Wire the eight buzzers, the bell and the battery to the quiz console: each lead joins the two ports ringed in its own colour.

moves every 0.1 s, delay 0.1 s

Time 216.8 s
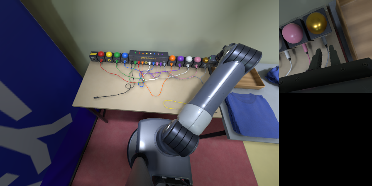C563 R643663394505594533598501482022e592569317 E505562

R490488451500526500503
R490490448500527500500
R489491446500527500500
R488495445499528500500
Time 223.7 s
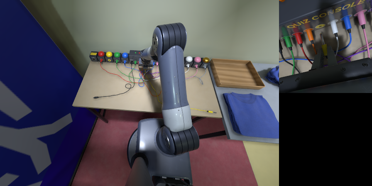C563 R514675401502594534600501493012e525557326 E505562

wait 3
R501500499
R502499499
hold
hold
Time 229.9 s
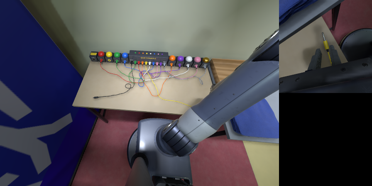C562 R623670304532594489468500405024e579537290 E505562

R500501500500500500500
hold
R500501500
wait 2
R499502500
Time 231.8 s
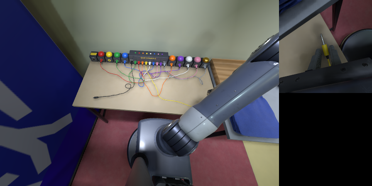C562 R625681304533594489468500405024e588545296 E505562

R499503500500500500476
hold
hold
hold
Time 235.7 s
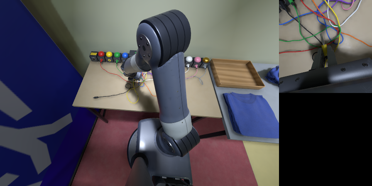C562 R493661361511594532594501466012e513538300 E505562

hold
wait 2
R502500499
hold
R502500499
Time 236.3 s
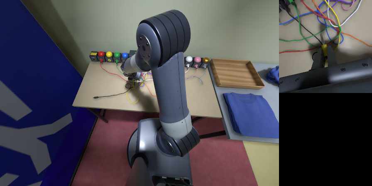C562 R493660361511594532594501466012e513538300 E505562

hold
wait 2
B500503500
B500512500
B500525500
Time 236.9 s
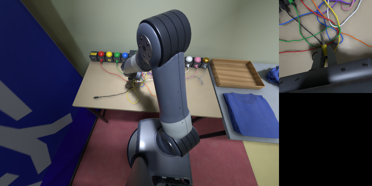C562 R493660361511594532594501466012e513538299 E505562

B500537500
B501547500
B501554500
B501560500
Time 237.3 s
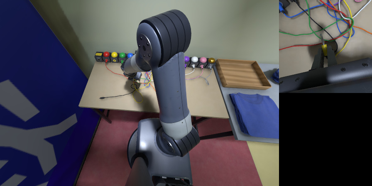C562 R493660361511594533594501466012e513538300 E505562

B500564500
B500563500
B500560500
B501554500
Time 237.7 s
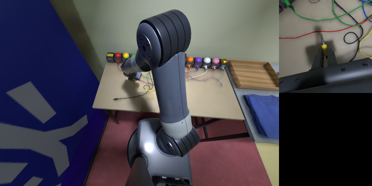C562 R493660361511594532594500466012e514538299 E505562

B501546500
B500536501
B500525501
B500512500
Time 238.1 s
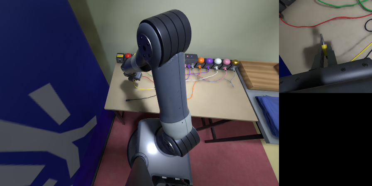C562 R494660361511594532594500466012e514538299 E505562

hold
hold
hold
hold
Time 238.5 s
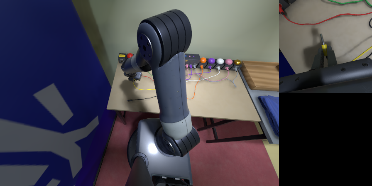C562 R494660361511594533594501466012e514538299 E505562

hold
hold
R501501509500498500500
R502503521500496500500
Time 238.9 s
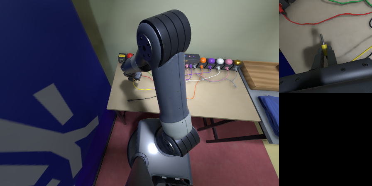C562 R493660361511594532594500466012e514538299 E505562

R503507538500492500500
R504512551500489500500
R505515558500487500500
R505517559501487500500
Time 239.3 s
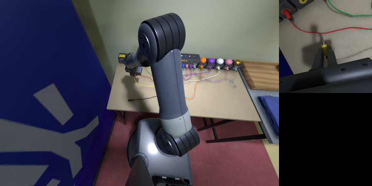C562 R494664379507594533598500479012e515547313 E505562

R504520552501490501500
R504522543501493501500
R503518528
R502512515501499500500
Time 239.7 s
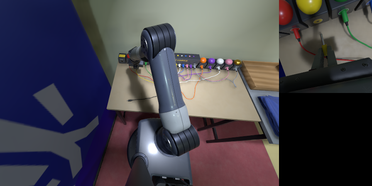C563 R495672399502594534600501492012e515557323 E505562

R501505505
hold
hold
hold
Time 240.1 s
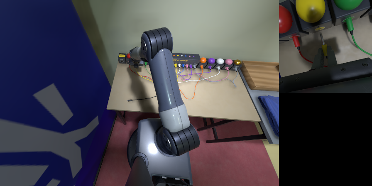C562 R496675403502594534600501493012e515561326 E505562

hold
hold
R500500499
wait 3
R502501502500499500500
R503502505501499500500
R503501508
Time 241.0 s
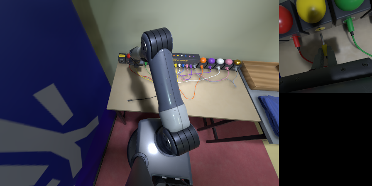C562 R496675404502594534600501494012e515561326 E505562

R502500510
R502500512
R502500512501500500500
R502499513502500500500
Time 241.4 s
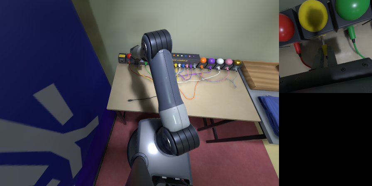C562 R497675409502594535600501494012e516564328 E505562

R502499513
R501499512502500500500
R501499513
R501499513
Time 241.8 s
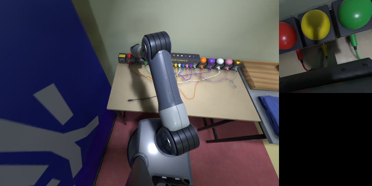C562 R497675413502593536600500493012e516567330 E505562

R501499511
R501499510
hold
hold
R500499504502500501500
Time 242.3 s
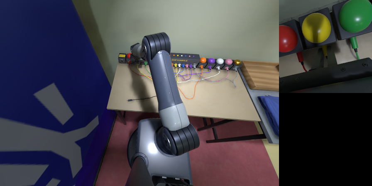C562 R497675415502594535600500493012e516568332 E505562

R500499499500500501510
R500499499500499500509
R501499499
hold
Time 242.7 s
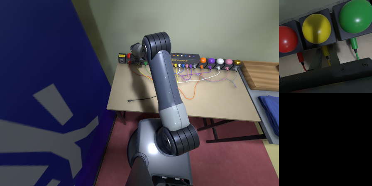C563 R497675414502594535600500494021e516568331 E505562

hold
hold
hold
R500493496
R500485491500498500500
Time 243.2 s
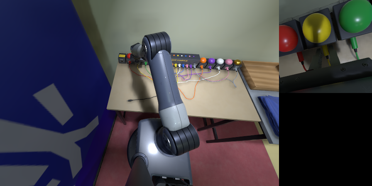C562 R497675414502594535600500494021e516567331 E505562

R498477481500492500500
R497474470500485500503
R495480459500476500500
R494490451499470500500
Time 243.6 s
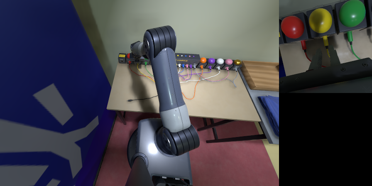C563 R496666406498594535600500506024e518557324 E505562

R492495446499466500500
R491496443500464500500
R491498441500464500500
R492501440499463500500
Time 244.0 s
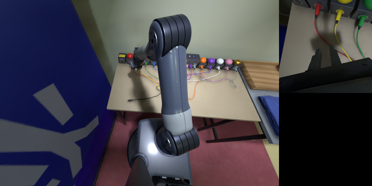C562 R492662381480594529582500558024e522543311 E505562

R491504438499463500500
R490507437500463500500
R490510438500464500500
R491513439499466500500
